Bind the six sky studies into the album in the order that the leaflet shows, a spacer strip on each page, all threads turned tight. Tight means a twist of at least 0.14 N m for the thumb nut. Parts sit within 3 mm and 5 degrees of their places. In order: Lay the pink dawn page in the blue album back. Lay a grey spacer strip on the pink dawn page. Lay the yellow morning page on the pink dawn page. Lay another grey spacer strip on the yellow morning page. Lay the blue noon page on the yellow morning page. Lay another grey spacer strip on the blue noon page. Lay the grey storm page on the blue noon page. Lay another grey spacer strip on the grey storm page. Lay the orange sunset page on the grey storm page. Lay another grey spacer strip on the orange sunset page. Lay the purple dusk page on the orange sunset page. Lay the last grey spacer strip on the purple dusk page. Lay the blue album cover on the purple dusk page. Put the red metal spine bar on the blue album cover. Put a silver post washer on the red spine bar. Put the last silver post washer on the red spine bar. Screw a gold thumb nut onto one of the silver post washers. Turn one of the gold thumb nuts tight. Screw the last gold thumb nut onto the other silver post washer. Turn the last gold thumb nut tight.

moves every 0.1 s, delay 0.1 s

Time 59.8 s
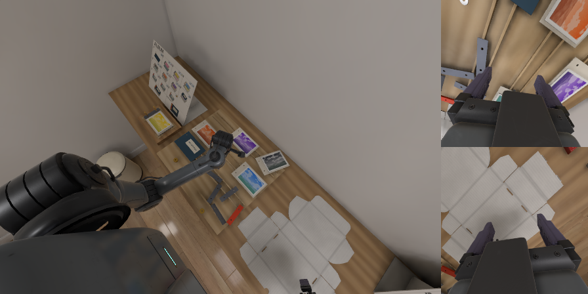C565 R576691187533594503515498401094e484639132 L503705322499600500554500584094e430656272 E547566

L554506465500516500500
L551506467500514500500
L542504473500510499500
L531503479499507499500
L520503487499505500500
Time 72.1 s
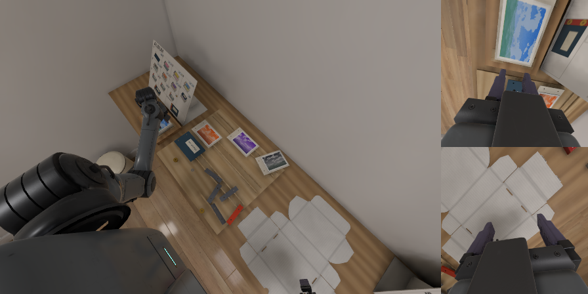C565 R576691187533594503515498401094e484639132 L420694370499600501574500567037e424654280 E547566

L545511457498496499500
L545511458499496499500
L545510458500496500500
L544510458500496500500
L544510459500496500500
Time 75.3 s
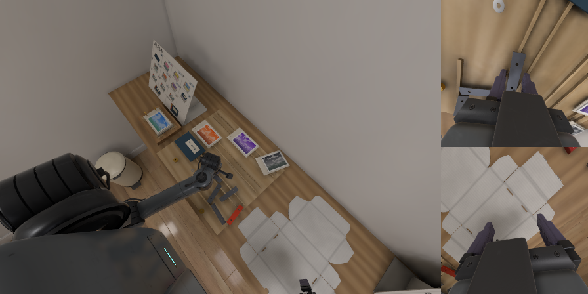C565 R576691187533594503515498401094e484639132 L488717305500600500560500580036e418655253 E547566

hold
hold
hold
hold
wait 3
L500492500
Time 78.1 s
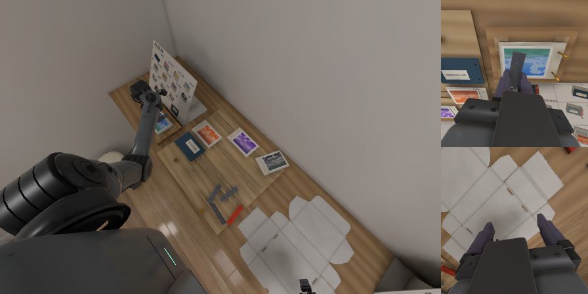C565 R575691187533594504515498401094e484639132 L410694381501600500447501585023e421648295 E547566

L461501542501488501500
L470505533501493501500
L480510521
L490511510
L496509504
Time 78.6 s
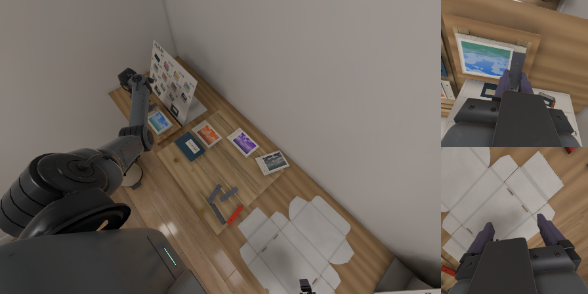C565 R576691187533594504515498401094e484639132 L394697399501600500435501576023e423635317 E547566

L499508502
L500507501
L500504500
hold
hold
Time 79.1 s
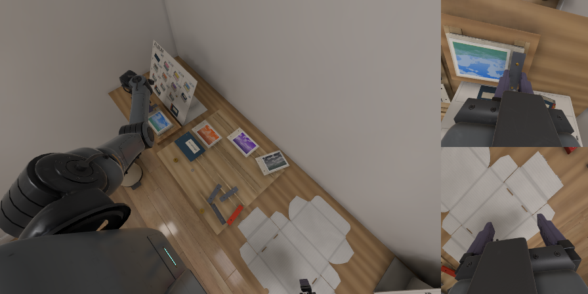C565 R576691187533594503515498401094e484639132 L394700399500600501435500576023e424633319 E547566

hold
hold
L500508500
L500514500
L500516500
L500515500
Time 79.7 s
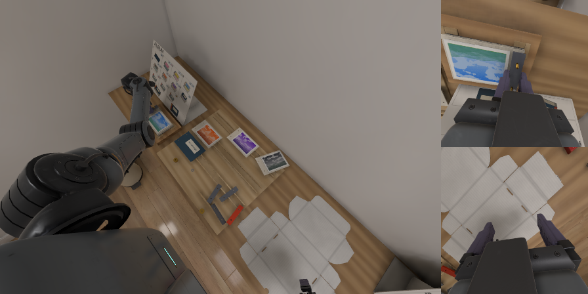C565 R576691187533594503515498401094e484639132 L393704399500600500435500576023e424633320 E547566

L500511500
L500507500500500500510
L500503500500500500507
hold
hold
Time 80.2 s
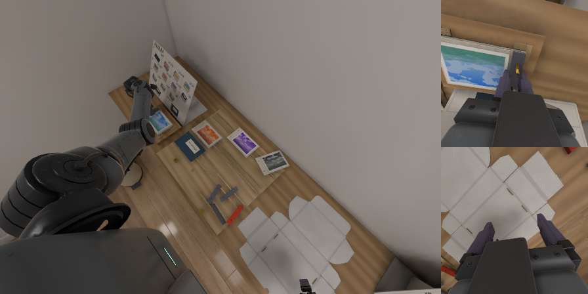C565 R575691187533594503515498401094e484639132 L393708400500600500435500576028e425631321 E547566

hold
hold
hold
hold
L500492500
R501500500 L500481500
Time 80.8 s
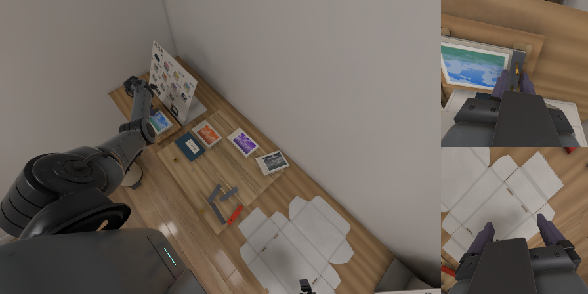C565 R576691187533594503515498401094e484639132 L393708399501600500435500576030e425631321 E547566

L500472500
L501470499500501500540
L504480494500505501540
R499500499 L507492489499510501540
L509498484499513501540
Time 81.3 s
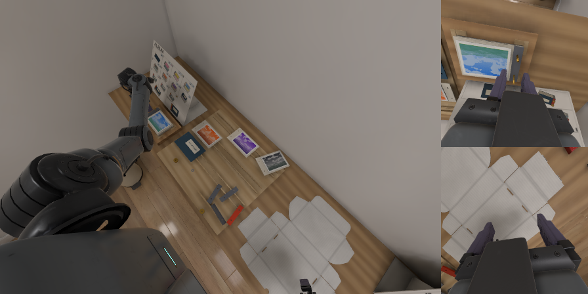C565 R576691187533594504515498401094e484639132 L394696398499600501440499580041e423635317 E547566

L509497483499514501540
L512496482499516501531
L514496481499518501500
L516496478499519501500
L519496476499520501500
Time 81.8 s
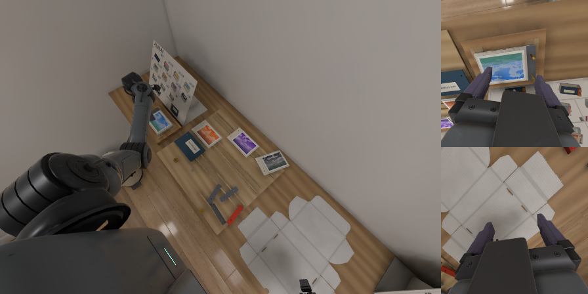C565 R575691187533594503515498401094e484639132 L400694389497600500463499593092e420643305 E547566

L521495476499521501500
L523495475499523501500
L526496474499524501500
L528496474498524501500
L531496475498525500500
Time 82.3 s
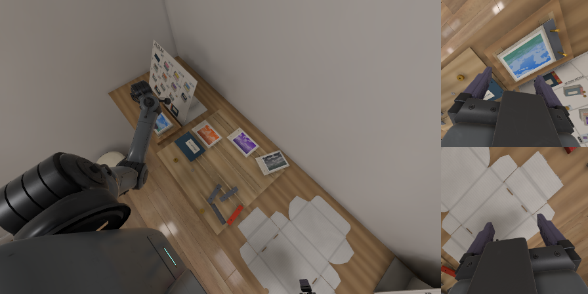C565 R575691187533594503515498401094e484639132 L412691375495600501505500600094e417650289 E547566

L535496475499526500500
L538496475499527500500
L541497475499528500500
L544498477499528500500
L547498479499527500500
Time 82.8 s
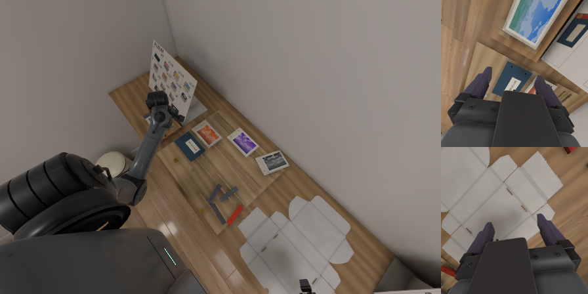C565 R575691187533594503515498401094e484639132 L435689360494600502558502582094e416653276 E547566

L549499480499528500500
L552500482499529499500
L554501483499528499500
L556501485500528499500
L557502487500528499500
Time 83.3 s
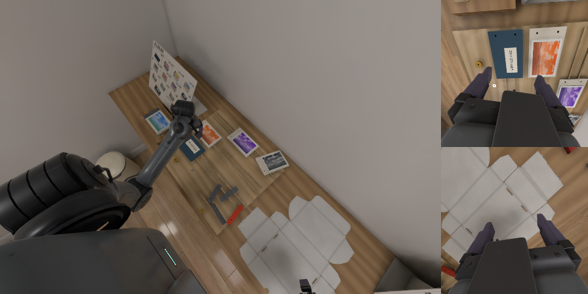C565 R575691187533594503515498401094e484639132 L460688350495600503590503544094e421655272 E547566

L559503488500528499500
L559504489501527498500
L558504490501526498500
L558504491501526499500
L557504493501525499500
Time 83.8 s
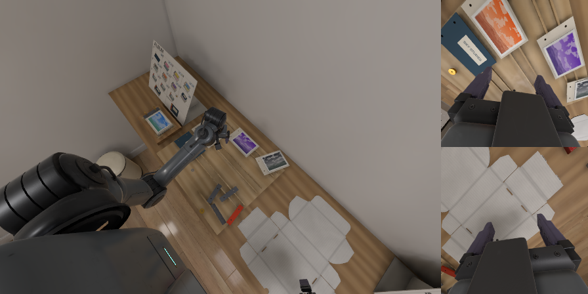C565 R575691187533594503515498401094e484639132 L492690344499600506600501493094e433655275 E547566

L555504493501524498500
L553504493501524498500
L550505494502523498500
L548504495502521498500
L545501494502520498500
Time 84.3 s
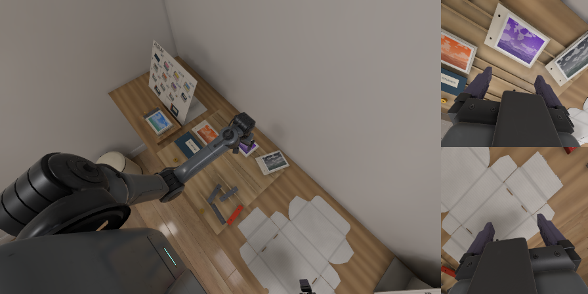C565 R576691187533594503515498401094e484639132 L525693339505600508584501445094e450653280 E547566

L541498494502519498500
L537497494502517498500
L534496495501515498500
L530495495501514499500
L525496496502512499500
